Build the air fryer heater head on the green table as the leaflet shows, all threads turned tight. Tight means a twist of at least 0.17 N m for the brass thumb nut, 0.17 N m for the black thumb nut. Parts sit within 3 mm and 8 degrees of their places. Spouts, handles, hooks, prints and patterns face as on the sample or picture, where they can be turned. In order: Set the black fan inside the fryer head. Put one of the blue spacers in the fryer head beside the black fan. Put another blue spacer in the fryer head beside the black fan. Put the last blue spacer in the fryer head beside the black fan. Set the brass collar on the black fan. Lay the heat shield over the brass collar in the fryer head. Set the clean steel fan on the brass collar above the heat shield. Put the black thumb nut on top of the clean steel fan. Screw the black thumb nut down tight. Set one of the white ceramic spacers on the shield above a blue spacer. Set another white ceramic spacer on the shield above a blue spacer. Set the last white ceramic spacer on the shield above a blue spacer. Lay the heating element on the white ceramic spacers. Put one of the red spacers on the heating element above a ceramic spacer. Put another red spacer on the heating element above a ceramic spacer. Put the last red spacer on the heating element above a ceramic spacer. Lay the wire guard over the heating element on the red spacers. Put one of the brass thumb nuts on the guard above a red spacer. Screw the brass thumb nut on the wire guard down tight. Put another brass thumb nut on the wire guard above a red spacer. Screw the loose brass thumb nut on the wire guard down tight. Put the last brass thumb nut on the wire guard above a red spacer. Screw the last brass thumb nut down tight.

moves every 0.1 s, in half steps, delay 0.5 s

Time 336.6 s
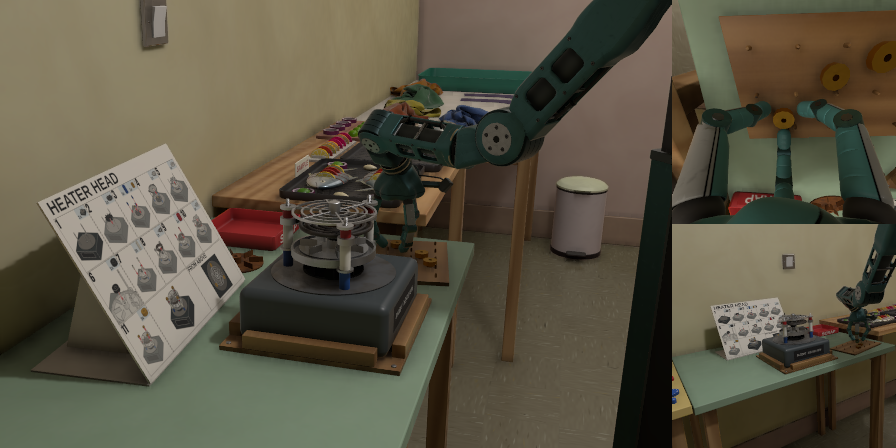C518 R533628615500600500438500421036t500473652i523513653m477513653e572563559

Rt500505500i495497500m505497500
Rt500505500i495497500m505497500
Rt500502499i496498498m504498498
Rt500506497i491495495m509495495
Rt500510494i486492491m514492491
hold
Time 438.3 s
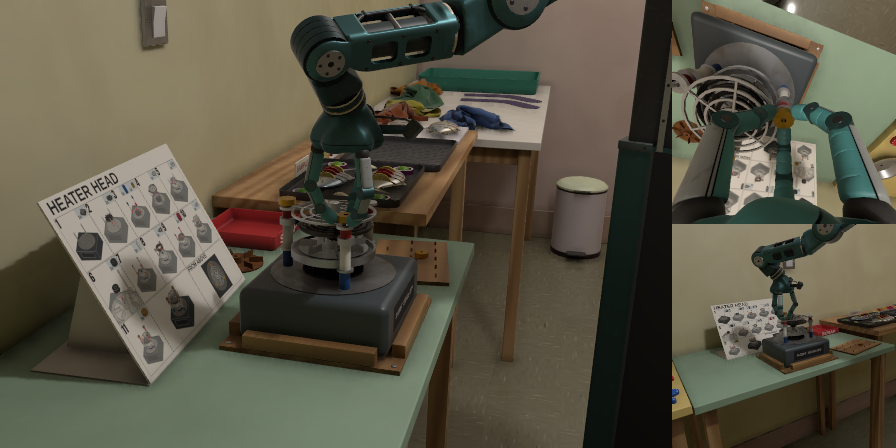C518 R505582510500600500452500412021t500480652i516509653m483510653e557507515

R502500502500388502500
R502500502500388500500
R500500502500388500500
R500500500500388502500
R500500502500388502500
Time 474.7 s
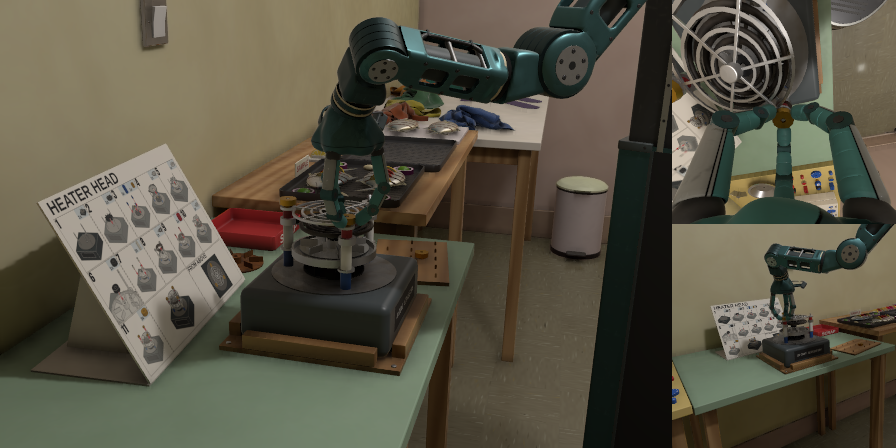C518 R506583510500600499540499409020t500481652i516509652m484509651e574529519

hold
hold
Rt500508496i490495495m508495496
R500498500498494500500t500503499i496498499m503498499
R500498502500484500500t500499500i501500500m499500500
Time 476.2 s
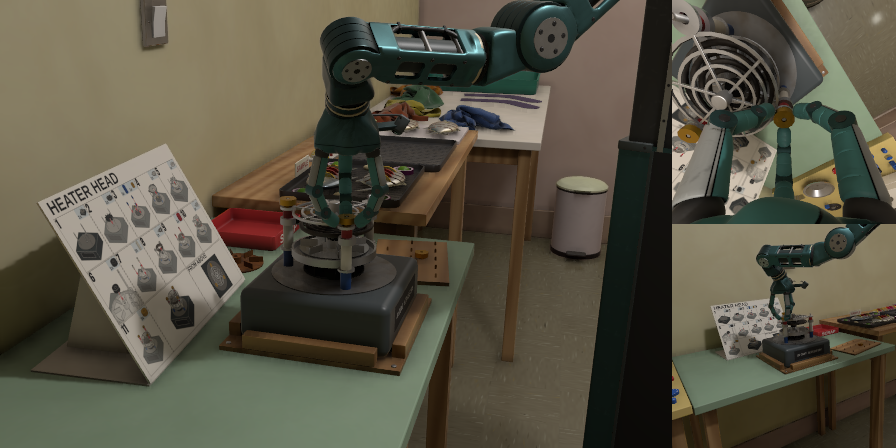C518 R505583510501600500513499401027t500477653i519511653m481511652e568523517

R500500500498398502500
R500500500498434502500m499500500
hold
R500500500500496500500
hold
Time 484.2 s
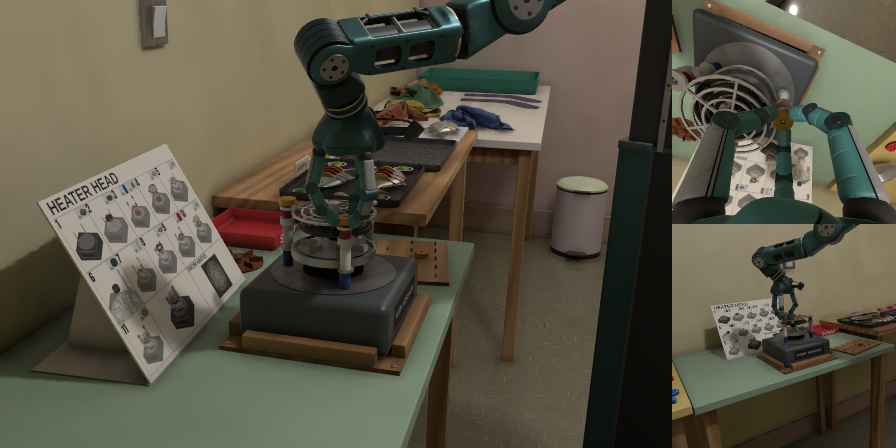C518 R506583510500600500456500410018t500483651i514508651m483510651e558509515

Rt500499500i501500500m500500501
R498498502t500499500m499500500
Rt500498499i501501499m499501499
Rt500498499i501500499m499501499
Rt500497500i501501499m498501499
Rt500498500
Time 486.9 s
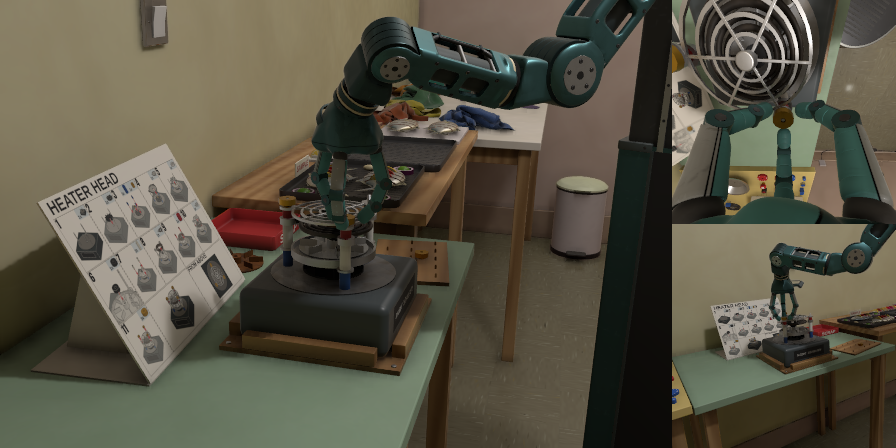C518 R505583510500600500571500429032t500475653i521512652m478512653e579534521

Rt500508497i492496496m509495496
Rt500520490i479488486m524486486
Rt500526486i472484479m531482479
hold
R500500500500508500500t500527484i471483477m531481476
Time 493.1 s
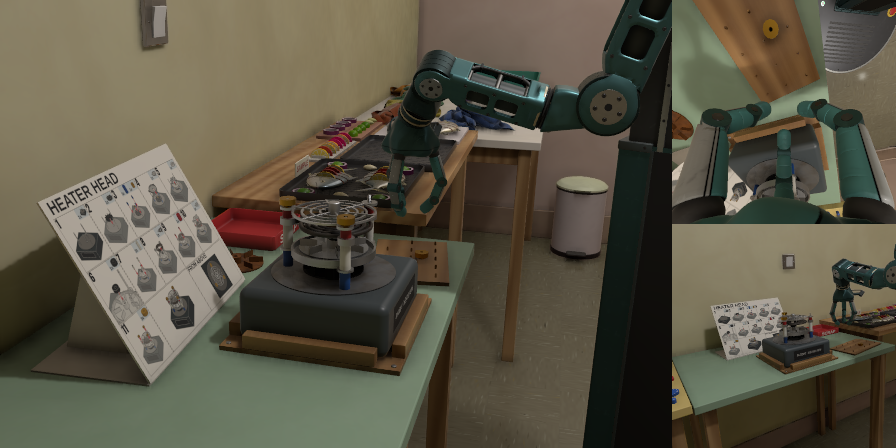C518 R535600579501600499546499411037t500474652i523513653m477513653e605548546

R509536521502490500500
R503518508
R502506502
hold
hold
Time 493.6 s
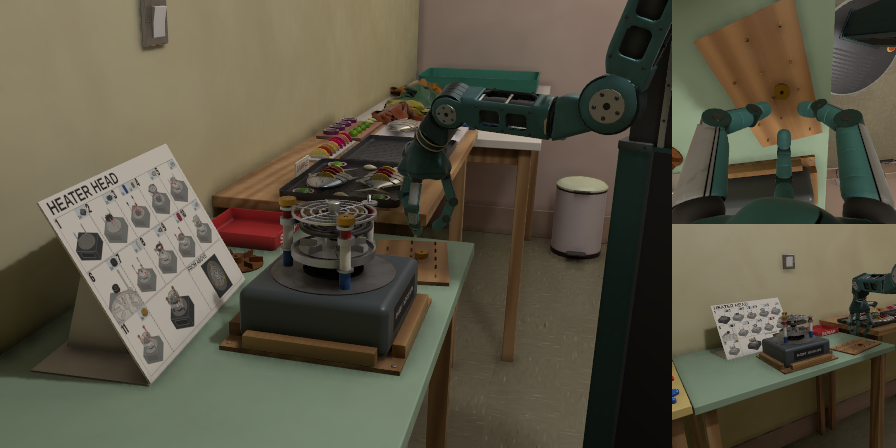C518 R543614599500600499557499418037t500474652i523513653m477513653e609548551

hold
hold
R498500498
hold
hold
hold
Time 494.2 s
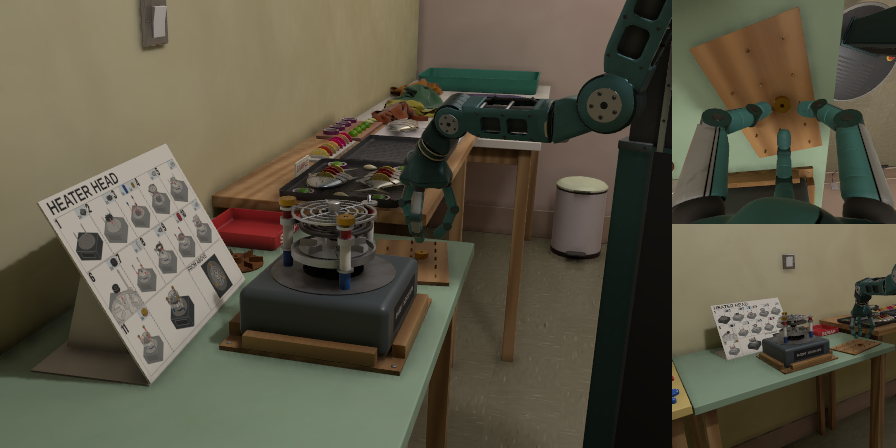C518 R544618601501600500560500420037t500474652i523513653m477513653e609548552

R500512500
R498526500
R498534500
R498536500500500502500
R500532500
R500524500
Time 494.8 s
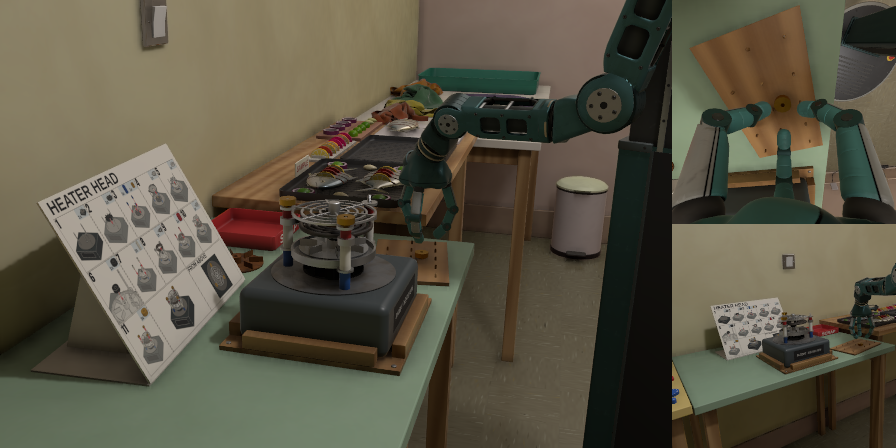C518 R544618600501600500560500420037t500474652i523513653m477513653e609548552

R500512500
hold
hold
Rt500502501i497499500m503498500
Rt500504501i496497500m505497500
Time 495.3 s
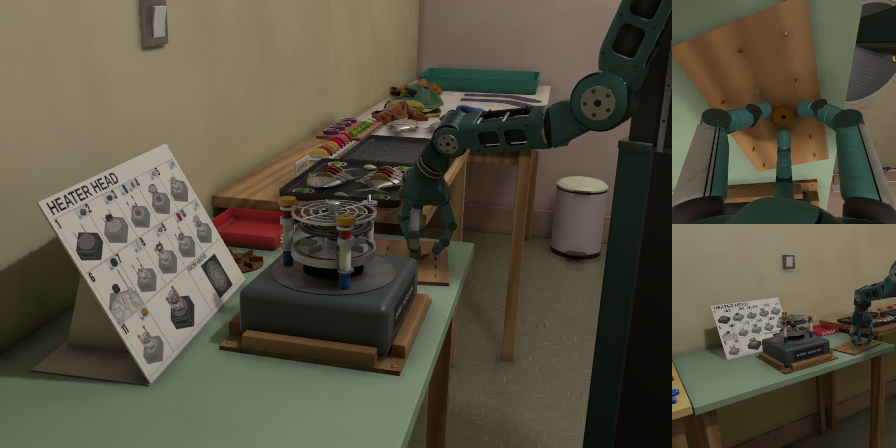C518 R544627600500600500560500420037t500474652i523513653m477513653e607548553

Rt500504500
Rt500506500i495497500m505497500
Rt500506500i495497500m505497500
Rt500505500m505497500
Rt500501500i495497500m501499500
Rt500504498i496497498m505497497
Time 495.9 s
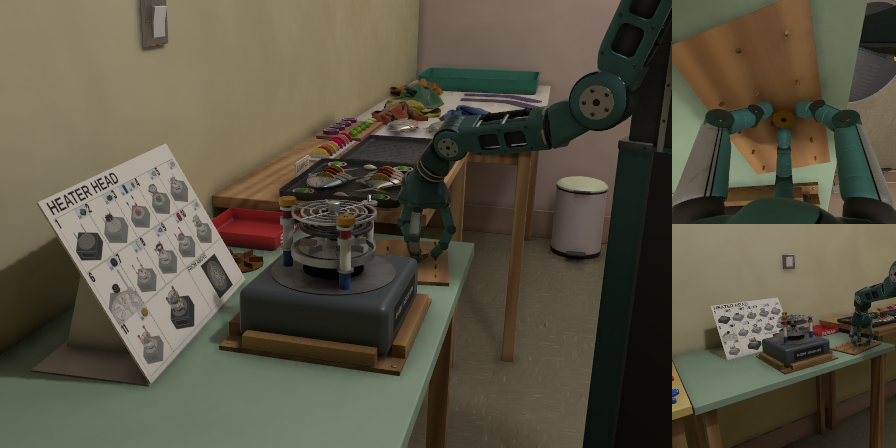C518 R543628600500600500560500420031t500476653i521512653m480512653e606547553

Rt500508496i491495495m511494494
Rt500511495i488493493m514492493
R500498500t500509496i490494494m511494494
R500482500i490494495m510494495
R500462500
R500440500
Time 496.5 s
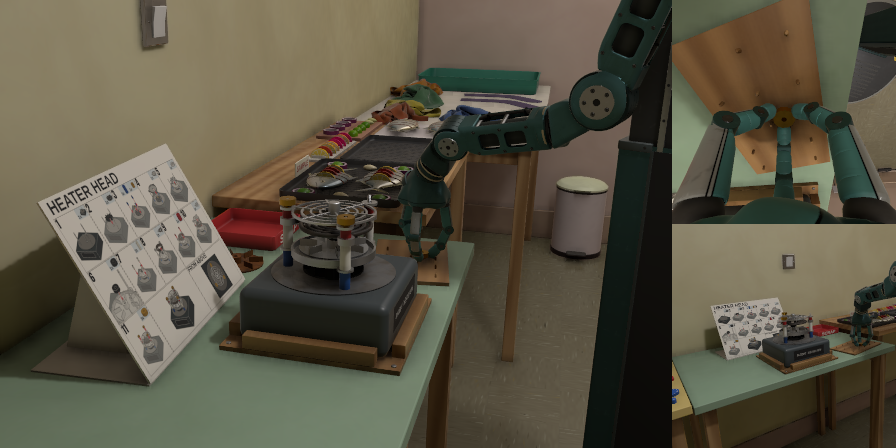C518 R544628600500600500560500420022t500480653i517510653m483510653e606547553

R500424500
R500420500
R500426500t500510496i488493494m512493494
R500442500t500511495i487492493m513492493
R500462500i486492492
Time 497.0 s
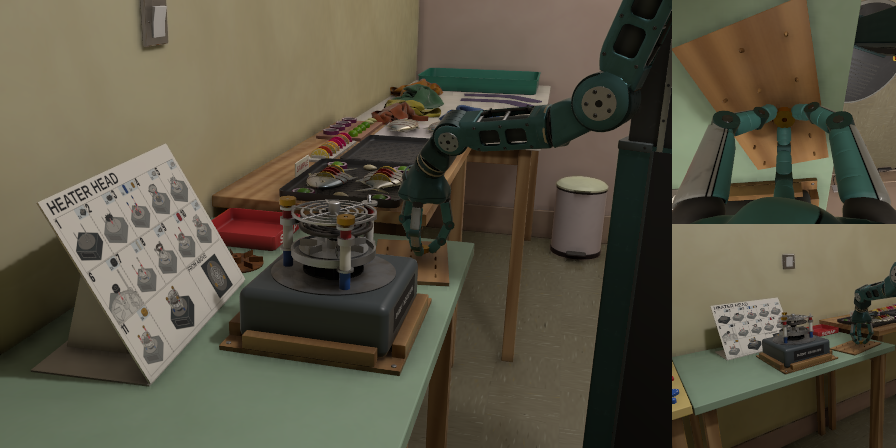C518 R543624600500600500560500420020t500482652i516509652m484509652e608548552

R500480500
hold
Rm514492493
hold
Rt500508497i490494495m510494495 B499500499
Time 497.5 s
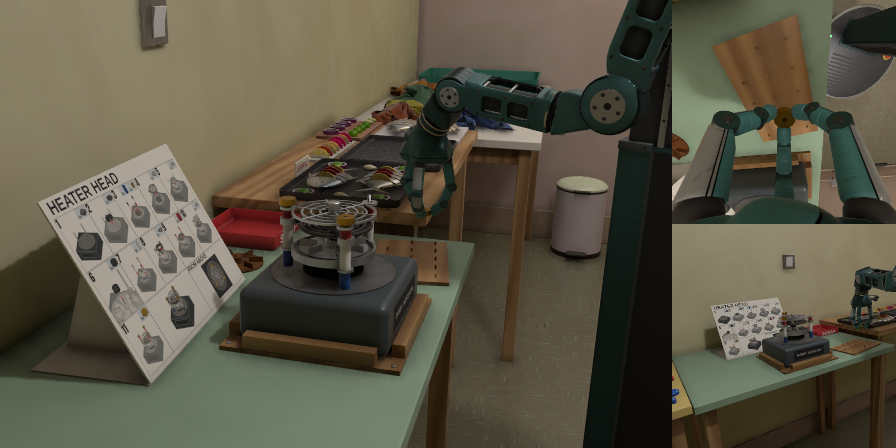C518 R544605600500600500560500420020t500482652i516509652m484509652e610549551

B490500493
B475500483
B462501471
R508498511 B457502465
B461501470
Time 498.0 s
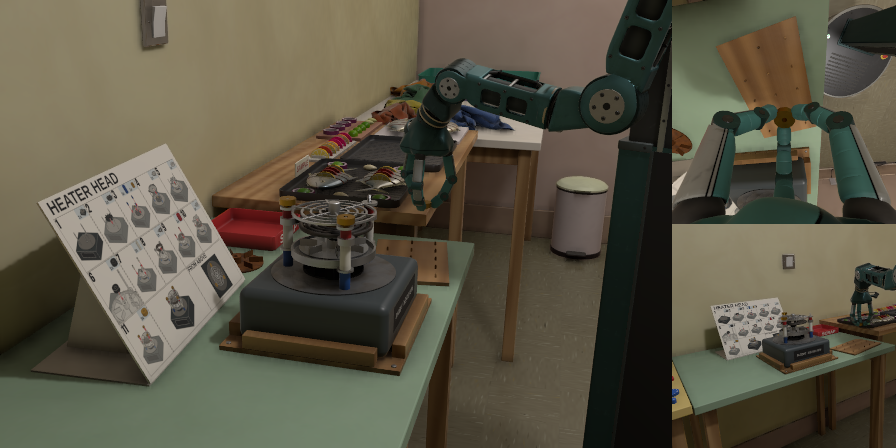C518 R544603600500600500560500420020t500482652i516509652m484509652e610549551

B475501482
R495500491
hold
hold
hold
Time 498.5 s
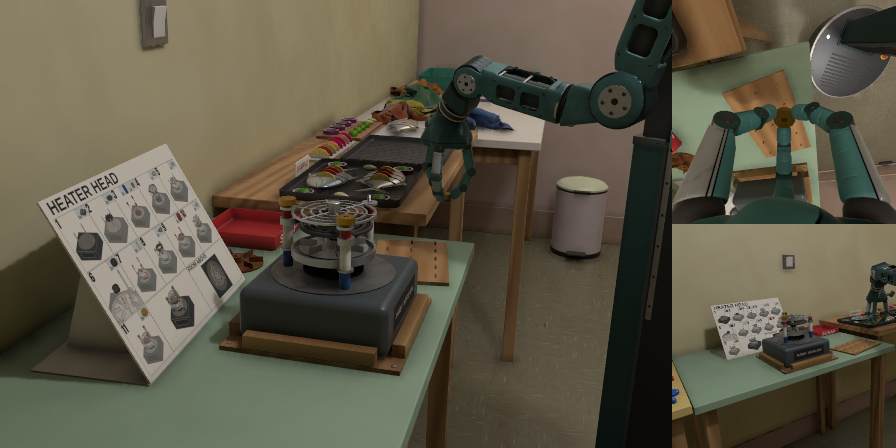C518 R558603620500600500553500415020t500482653i516509652m484509652e618549563

hold
hold
hold
hold
hold
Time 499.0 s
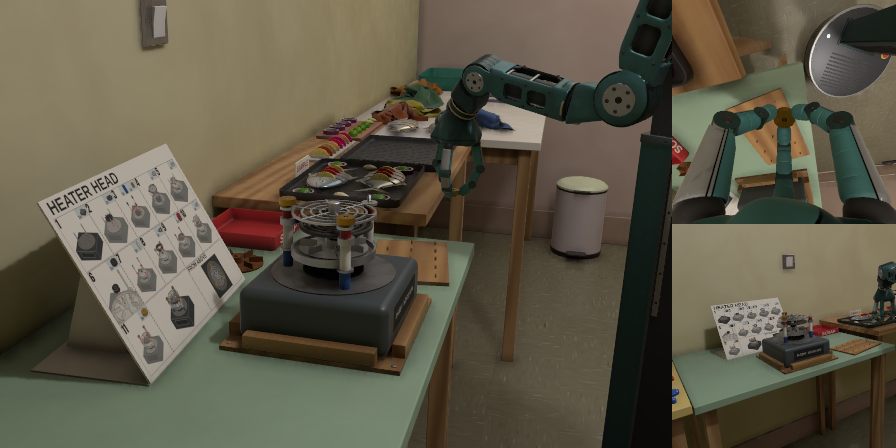C518 R560603624500600501551500414020t500482653i516509652m484509652e622549569

hold
R497486494500494500500
R493472483500488500500
R480468460500482500500
R466470436500478500500
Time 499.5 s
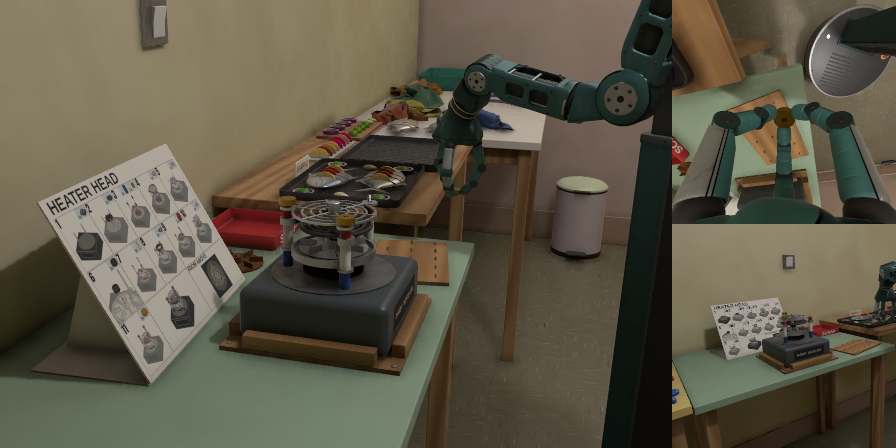C518 R561603625500600500552500414020t500482653i516509652m484509652e622549569

R458474419500474500500
R453476412498474500500
R453476412498474500500
R453474414498472500500t500510495i488492494m512494494
R455474414500472500500t500509496i490493495m510495495
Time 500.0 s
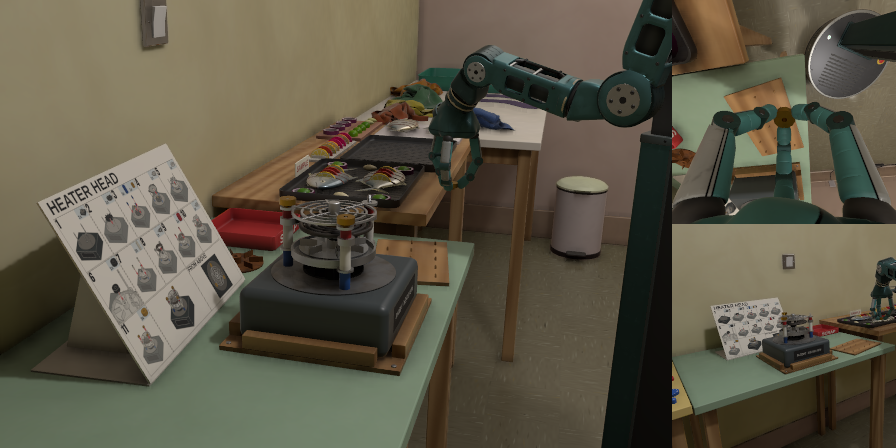C518 R558598619500600500560500420020t500482653i516509652m484509652e622549568

R453474412500472500500t500510496i488492494m512494494
R452476410498474500500t500508497i490493495m510495496
R450476410498474500500i490493495
R453476412498472500500i490493495
R453474414498472500500i490493495m510495495
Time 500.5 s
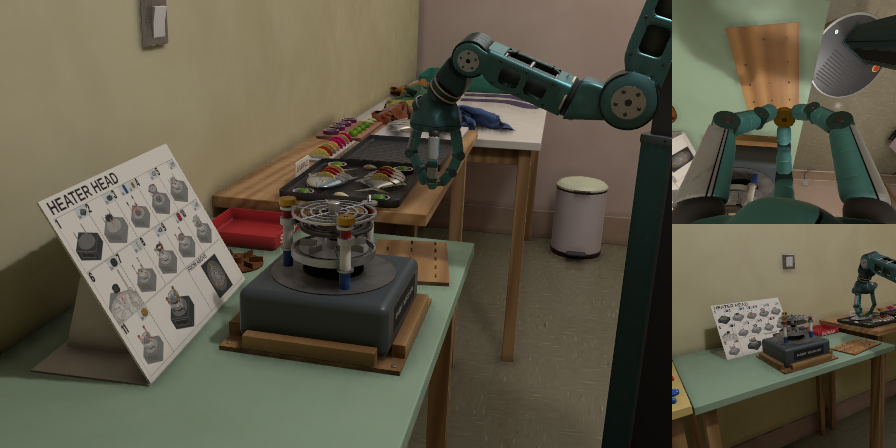C518 R546591596500600500578500437020t500482652i516509652m484509652e620549563

R455474412498472500500
R453474412500474500500
R453474412500474500500
R453474414498474500500
R458478423498476500500
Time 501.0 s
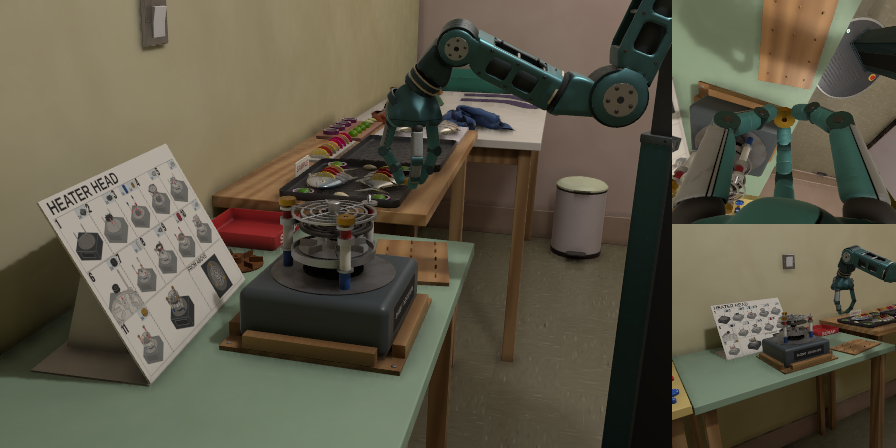C518 R533585573500600500591500458020t500482653i516509652m484509653e613547559

R466482434500478500500i490493495m511495495
R475486451500484500500
R483488466498490502500
R491494483
R497498494
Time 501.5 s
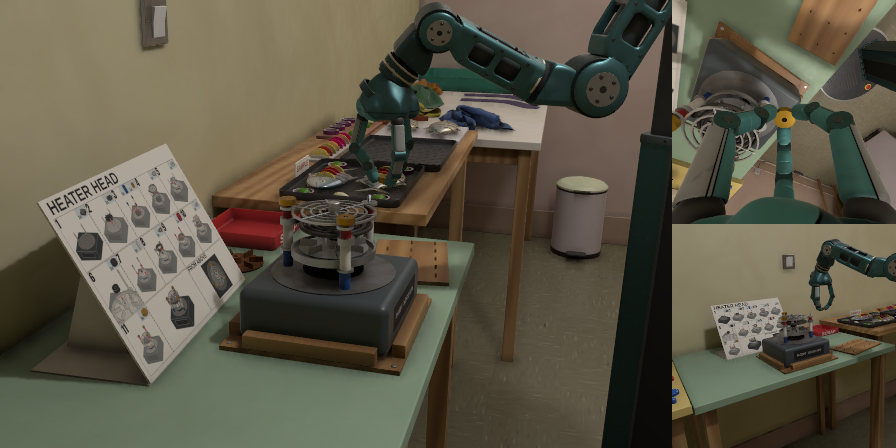C518 R521578549500600500598500481020t500482653i516509652m484509653e601542553

hold
hold
hold
hold
R499510504
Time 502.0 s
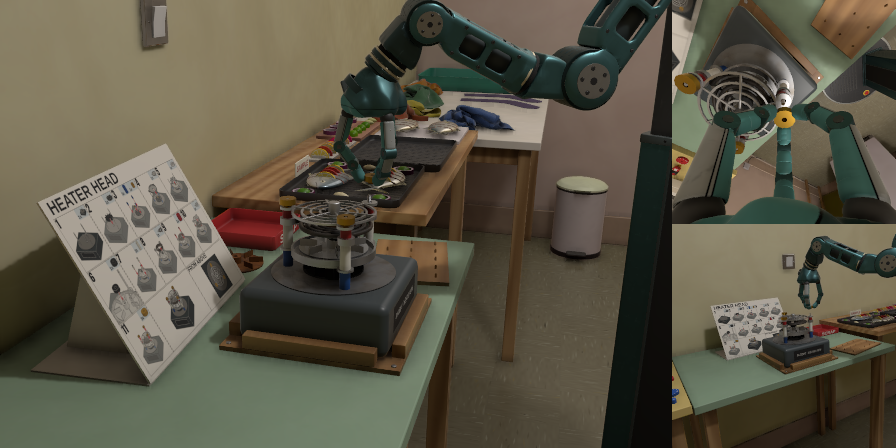C518 R515575540500600500600500492020t500482653i516509652m484509653e595539549

R495518507
R497522505500500498500
R498518502i490493495m510495495
R500514500
R500512500
R500512500
R502512500
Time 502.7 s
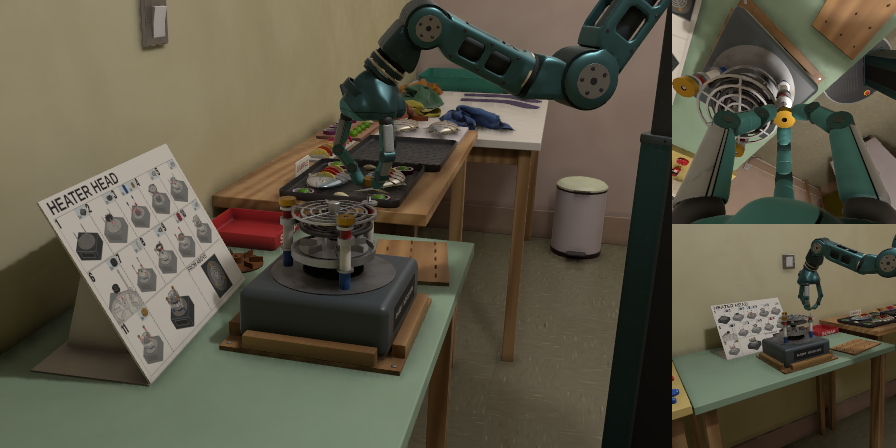C518 R515577540500600500600500492020t500482653i516509652m484509653e595539549

R500508500
hold
hold
R502502500500542500500
R500502500500586500500
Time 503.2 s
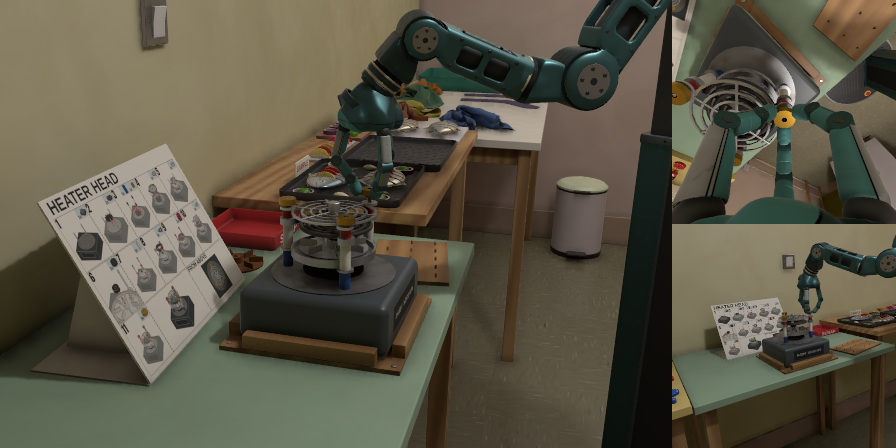C518 R515581541500600500600499492020t500482653i516509652m484509653e595539549

R500502500502606500500t500509496i490493495m511495495
R500500500502608500500t500510495i488492494m512494494
R500500500500608500500t500511495i487491493m514493493
R500502500500608500500i486491493m514493493
R498500500500606498500i486491493m514493493
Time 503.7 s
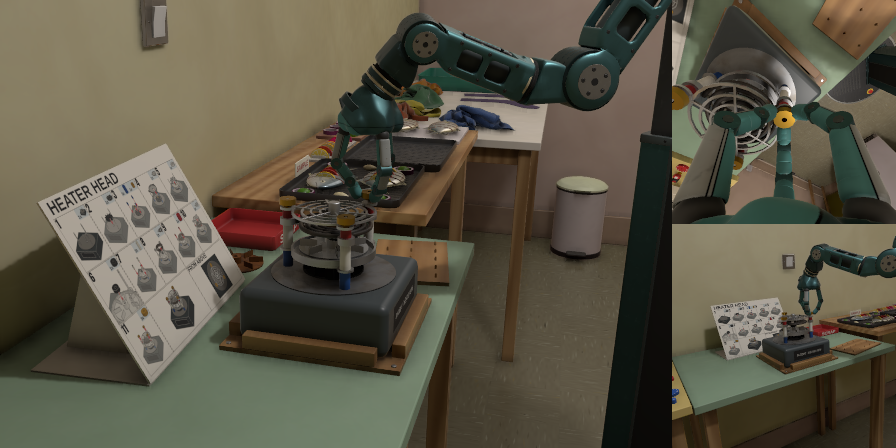C518 R515582541500600499598500481020t500482653i516509652m484509653e595539549

R498500500500606498500i486491493m514493493
R498500502500608500500i486491493m514493493
R500500502502600500500i486491492m514493493
R500500502502564500500i486491492m514493493
R500500502500526500500i486491492m514493493
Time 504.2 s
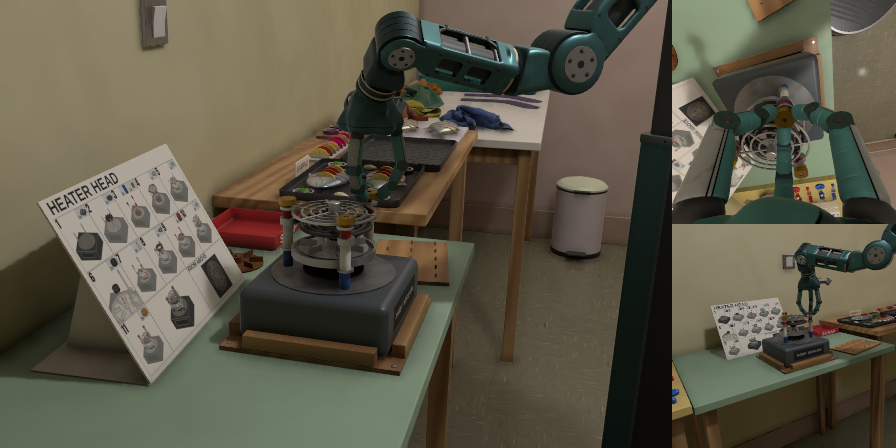C518 R514582541500600499540500408020t500482652i516509652m484509653e585531542

Rt500509496i488492494m512495494
Rt500510495i487491493m513494493
R500500502500498500500t500508497i490493495m511495495
R500500500500496500500t500503499i496498499m504498499
R502500500500494500500t500499500i501500500m499500500
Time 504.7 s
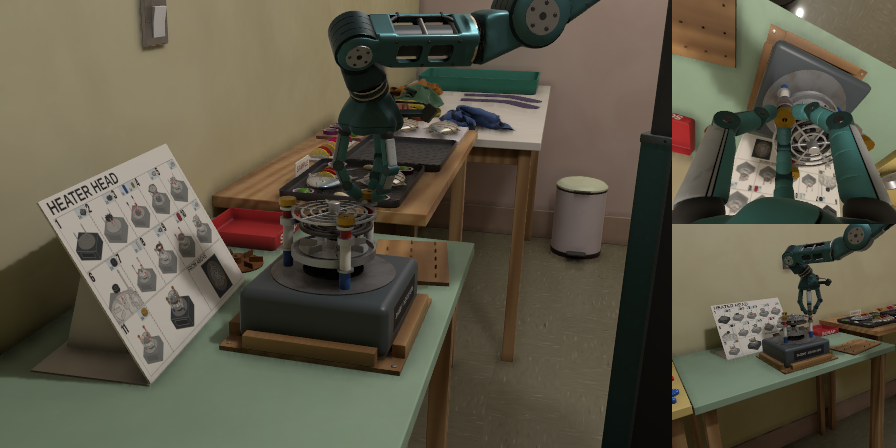C518 R514582541500600500460500409020t500482652i516509652m485509653e570515540

R502502500500484500500t500499500
R502502500500470500500t500498500i501501500m499501500
R502502498500442500500t500498500i502501500m498501500
R502502498500414500500t500495500i504503500m495503500
R502500500500400500500m495503499
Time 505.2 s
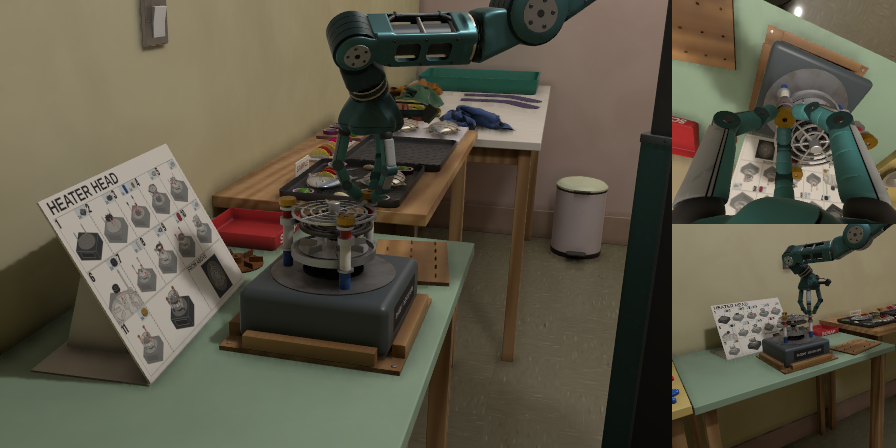C518 R514582541500600500456500410020t500482653i517510653m484509653e570514540

R502498502500398500500
R500500502500398500500i501500500m499501500
R500500500500396500500
R500500500500396502500
R502500502500398502500
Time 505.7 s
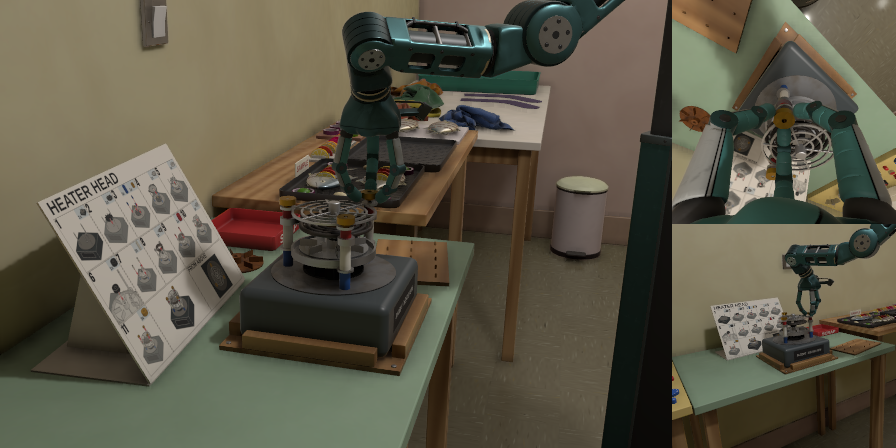C518 R514582541500600500495500400027t500478653i519511653m481511653e578523540

R502500502500398500500
R500500502500406500500
R498500502500440502500
R500500500500476500500
R500500500
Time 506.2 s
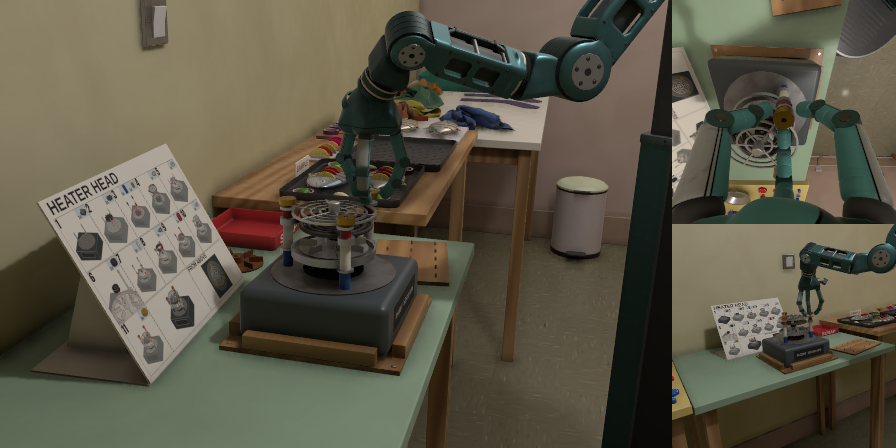C518 R515582541501600500578499437034t500475653i522513653m478513653e591536545

hold
Rt500503500i497498500m503498500
R502500500498504500500t500506500i495497500m505497500
R500500500500506500500
R500502500500506500500t500506500i495497500m505497500
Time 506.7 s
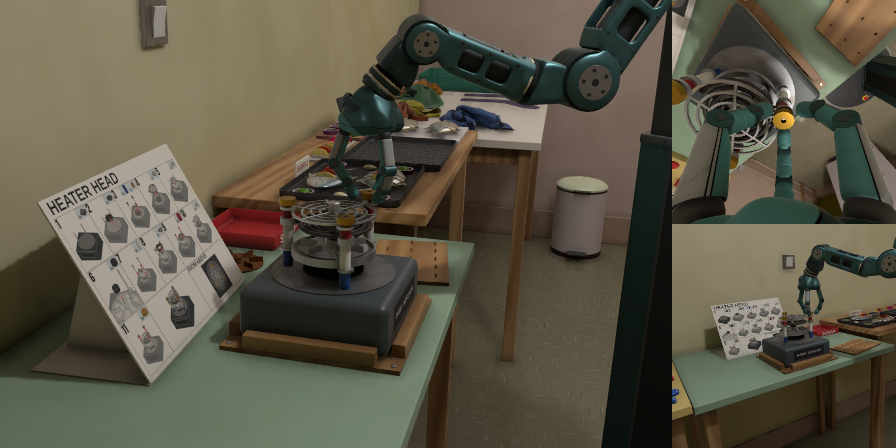C518 R515582541500600500600500497033t500475653i522513653m478513653e596539550

R500500498500506500500t500501500i495497500m505497500
R502500500500508500500t500502499i498499499m502499499
R500502500500516500500t500505497i493496496m507496496
R500502500500550500500t500510496i489494494m511494494
R500500500500586500500t500511495i487492493m513492493
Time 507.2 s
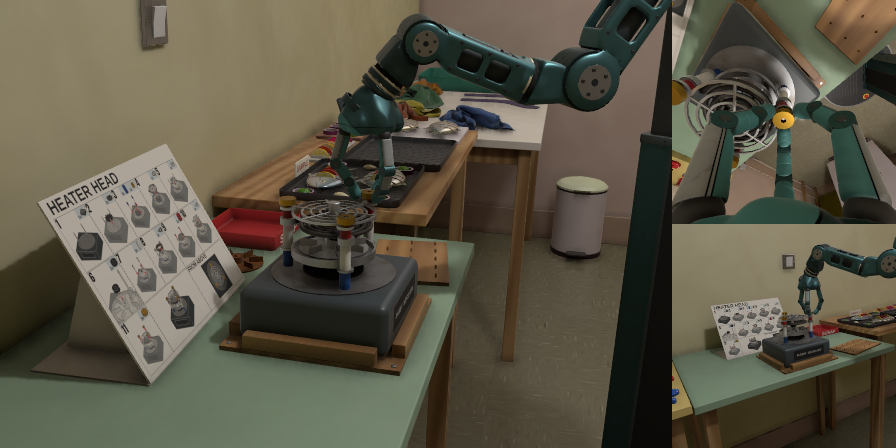C518 R515582541500600500600500494025t500480653i518511653m482511653e596539550

R500500498502604500500
R500500498502608500500i488493494
R500500498500610500500
R500500500500608500500m512493494
R498500500500608500500
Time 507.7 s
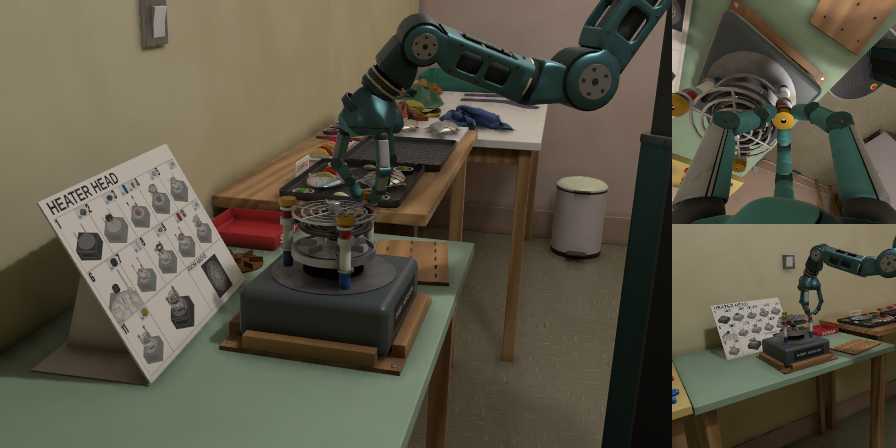C518 R515582541500600499597500476021t500481652i516509652m483510653e595539548

R498500500500610500500
R498498500500610500500
R498498500500602500500
R500498502502564498500
R500498502500524498500
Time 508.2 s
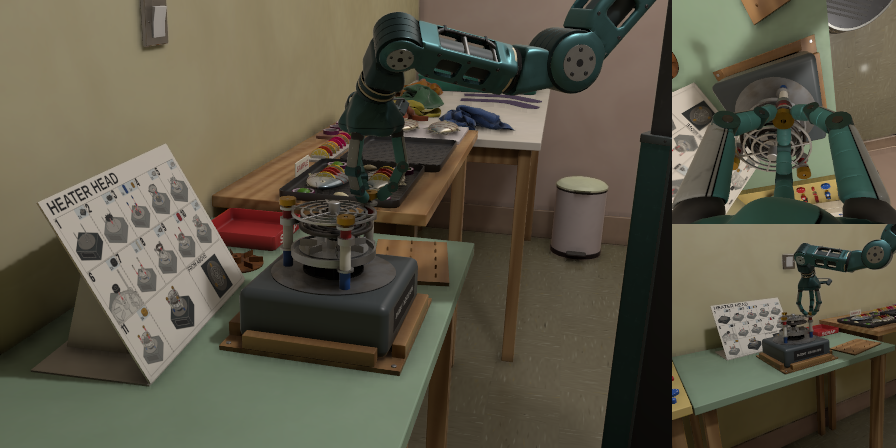C518 R515582541500600499535499406020t500482652i516509652m484509652e584530542

R500498502500504500500
hold
hold
R500500502498498500500t500508497i491494496m509494496
R500500502498494500500t500503499i497498499m503498499
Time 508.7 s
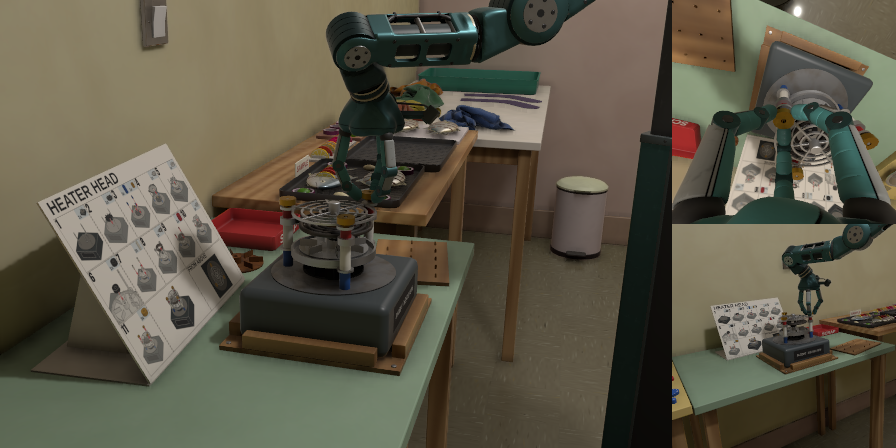C518 R515582541500600500451500413020t500482652i516509652m484509652e569513540

R500500502500484500500t500499500i501500500m499500500
R500500500500470500500t500499500m499501500
R500500500500440500500t500498500i501501500m499501500
R500500500500410500500t500498500i502501500m498501500
R500500500500396502500t500495499i504502499m496502499
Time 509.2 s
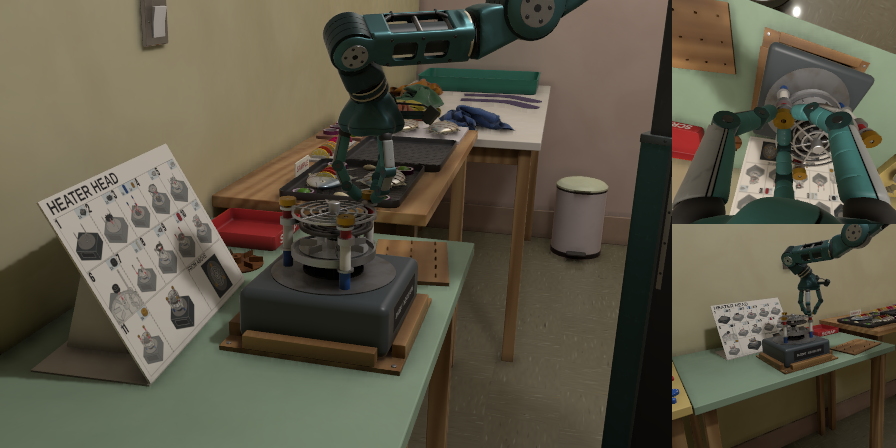C518 R515582541500600500450500413020t500482652i516509653m484509652e569513540

R502500500500394502500i504502499
R502500500500394500500t500497500
R502500500500394500500i501501500m499501500
R500502502500394500500
R500502502500394500500
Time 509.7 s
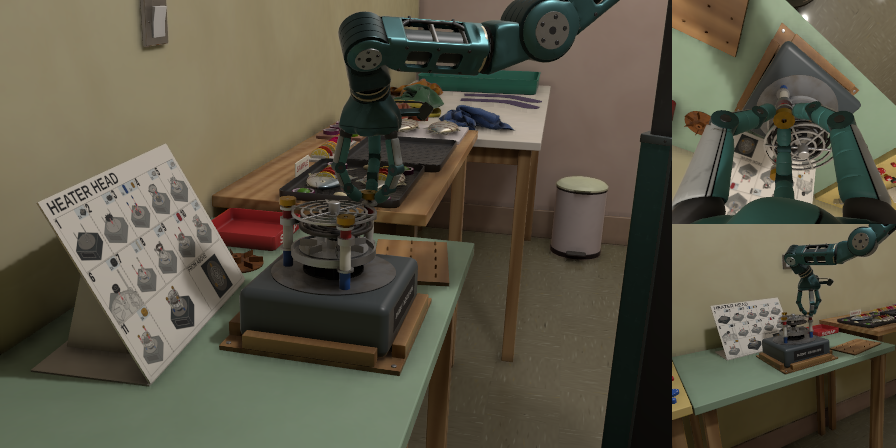C518 R514582541501600500490500401025t500479653i518511653m482511653e576522540

R500500500500394500500
R500500502500402502500
R500500502500438502500
hold
R500500500498496500500
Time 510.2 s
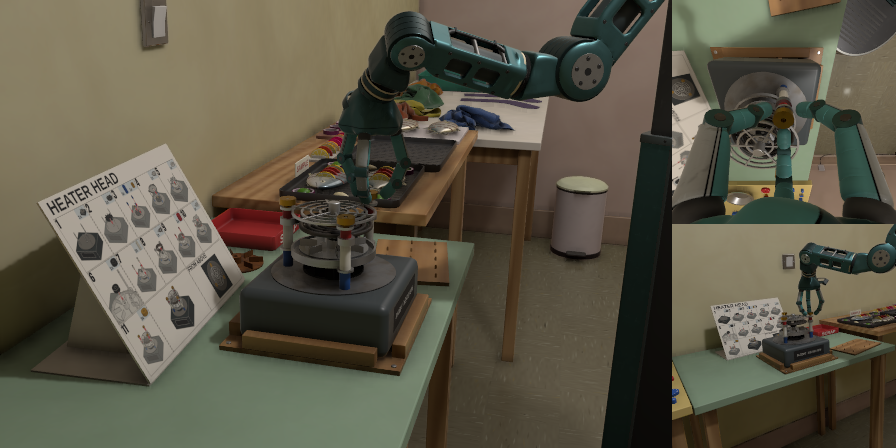C518 R515582541501600500576499435033t500475652i522513652m478512652e591536545

hold
hold
hold
hold
R502500500
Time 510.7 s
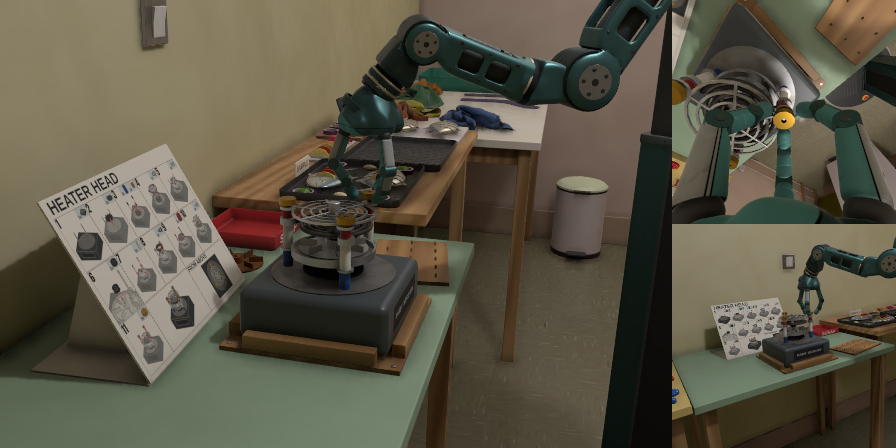C518 R515582541500600500600500496033t500475653i522513652m478512652e596539550

hold
R502500500
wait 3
R500500500500502500500t500505500i496498500m503498500
R500500500500504500500
R500500500500506498500t500505500i496498500m503498500
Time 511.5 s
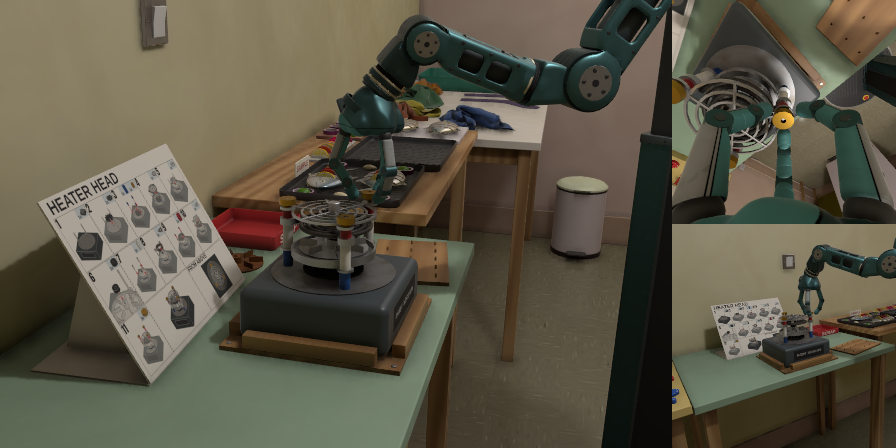C518 R515582541500600500600500496033t500475653i522513652m478512652e596540550

R500500500502506498500t500501500i496498500m504498500
R500500500502508500500i496498500
R500500500500516500500i496498500m504498500
R502500500500550500500t500502499i499499499m501500499
R502500500500586500500t500506498i494497497m505497497
R500500498500604500500t500510496i490494495m510494495
R498500498500608500500t500511495i489493494m512493494
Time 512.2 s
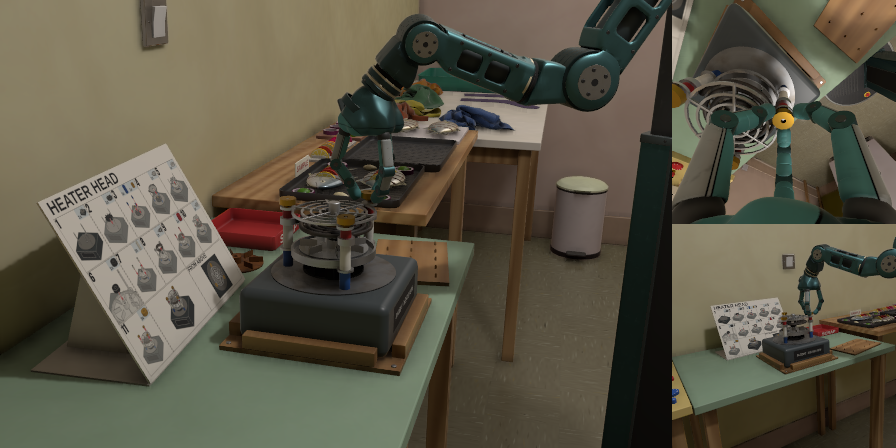C518 R515582541501600500600499492025t500479653i518510652m482511652e596539550

R500498498502610500500
R500498498502610500500t500509496
R498498500500608500500m512493494
R498498500500608500500
R498498500500608500500
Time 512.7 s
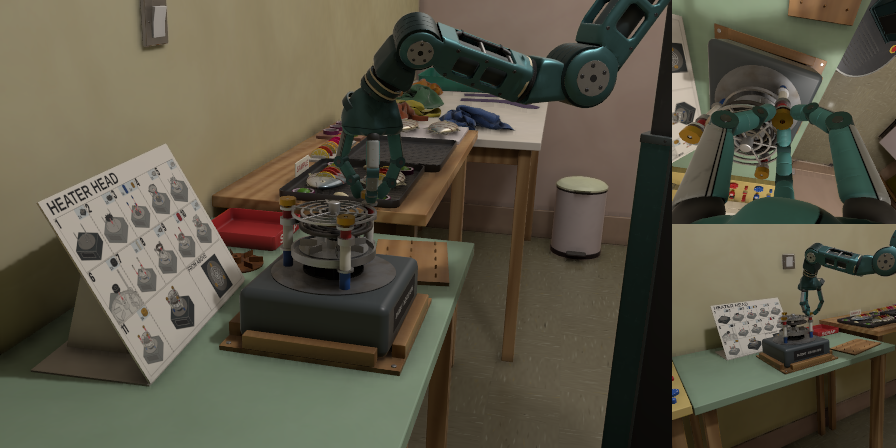C518 R515582541501600499582499442021t500480652i515509652m483510652e592537546

R498498502502602500500
R498498502502566500500
R500498502500526500500
hold
hold
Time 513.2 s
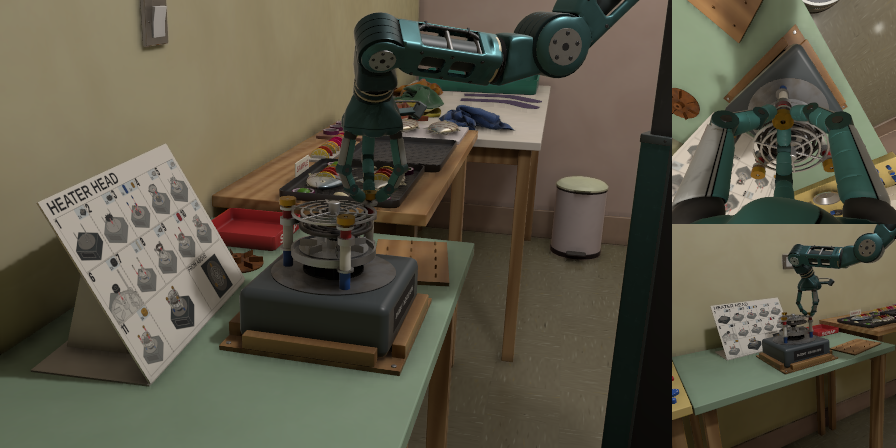C518 R515583541500600499496499400020t500481652i515509652m483510652e578524540

R500498502498496500500t500506497i491496496m509495496
R498498502498492500500t500502499i497499499m503498499
R500498502500484500500t500499500i501500500m499500500
R500500502500470500500t500499500i501501500
R500500500498440500500t500498500i501501500m498501500
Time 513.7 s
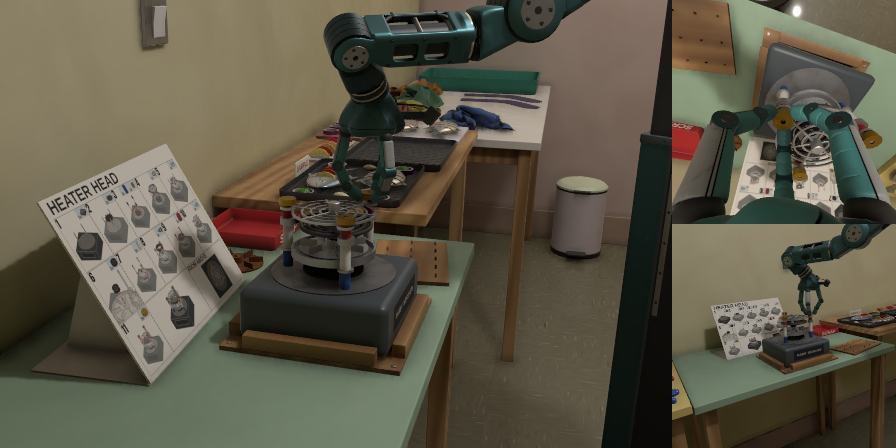C518 R515583541500600501449501414020t500481652i515509652m483510652e569513540

R500500500498410500500t500498500i502501500
R500500500500396502500t500496500i503502500m497502500
R500500500500394502500t500498500
R502500500500394500500i501501500m499501500
R502502500500394500500t500499500i502501500
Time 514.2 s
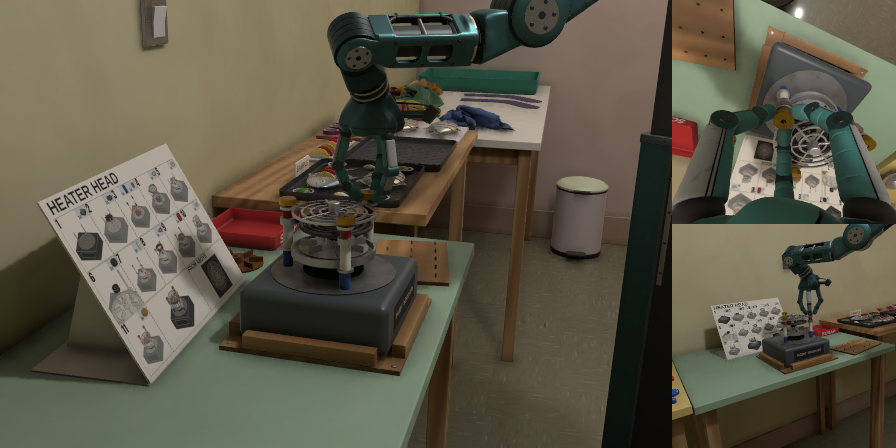C518 R515582541500600500460500408023t500480652i517510652m482510652e571516540

R502502502500394500500
R500500502500394500500m499500500
R500500502500394502500t500499500
R500500502500402502500
R500500502500436502500
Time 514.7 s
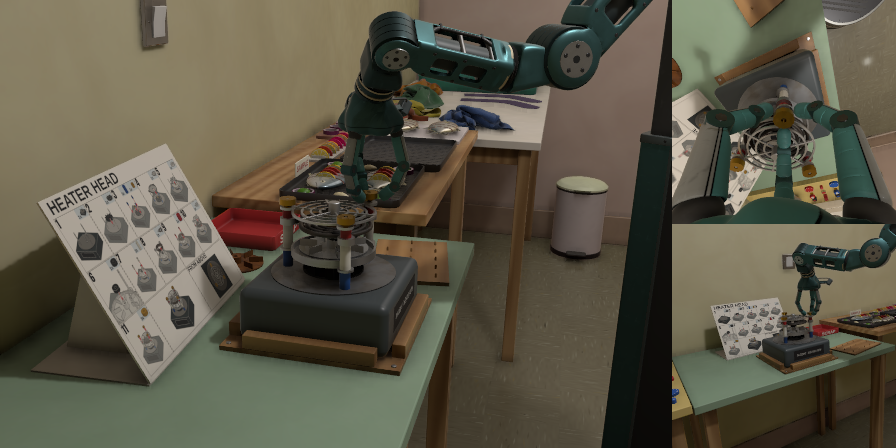C518 R515582541501600499546499411030t500476652i520511652m479512652e586531542

hold
hold
hold
R500500498500502498500t500502500i498499500m502499500
R502500500500504498500t500504500i496498500m504498500
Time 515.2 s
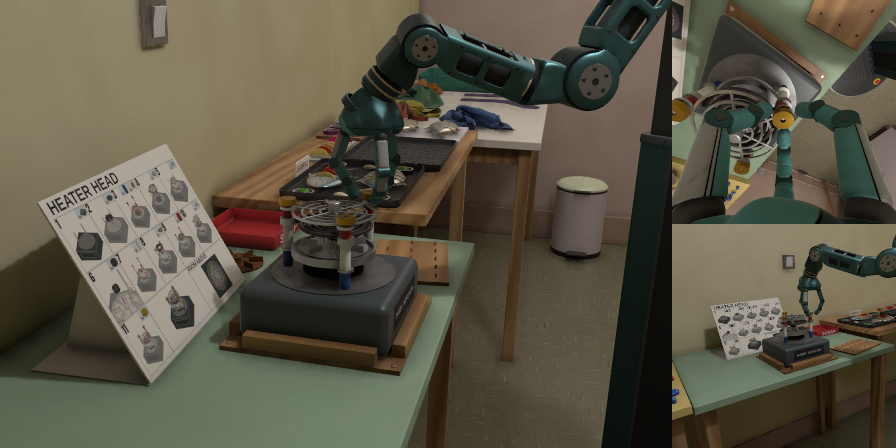C518 R515582541500600500599500485032t500475652i521512652m479512652e596539549

R500500500500506500500t500504500
R500500500500506500500t500504500i496498500m504498500
R500500500500508500500t500504500i496497500m504498500
R500500500500516500500t500504500i496497500m504498500
R502500500500550500500t500501500i499500500m501499500
